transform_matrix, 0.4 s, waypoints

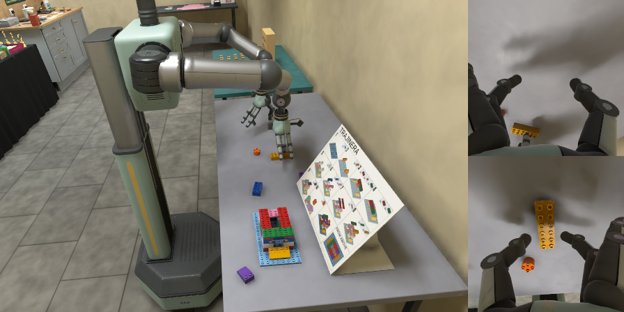R 522 12 803, 0 -5 -100, 5 -100 5, 46, tips 0 -33 145, 23 98 134, 0 31 146, -23 100 131. L 475 260 820, 0 1 -100, 92 39 0, 76, tips 0 48 145, 23 -102 129, 0 -46 146, -23 -101 131. Base. Camera 273 -1119 1558, 3 82 -57, 100 -7 -6
right matrix: 0.999 0.055 0.003 0.522 0.055 -0.997 -0.047 0.012 0.001 0.047 -0.999 0.803; gripper: 0.046; thumb: 0.000 -0.033 0.145; index: 0.023 0.098 0.134; middle: 0.000 0.031 0.146; ring: -0.023 0.100 0.131
left matrix: -0.394 0.919 0.002 0.475 0.919 0.394 0.008 0.260 0.006 0.005 -1.000 0.820; gripper: 0.076; thumb: 0.000 0.048 0.145; index: 0.023 -0.102 0.129; middle: 0.000 -0.046 0.146; ring: -0.023 -0.101 0.131
base: 0.000 0.000 0.000

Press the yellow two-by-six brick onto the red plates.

right matrix: 0.999 0.042 0.004 0.522 0.042 -0.998 -0.046 0.010 0.002 0.046 -0.999 0.804; index: 0.023 0.103 0.128; ring: -0.023 0.103 0.128
left matrix: -0.387 0.922 0.003 0.475 0.922 0.387 0.008 0.261 0.006 0.006 -1.000 0.819; index: 0.023 -0.102 0.130; middle: 0.000 -0.047 0.146; ring: -0.023 -0.104 0.128
base: 0.001 0.000 0.000
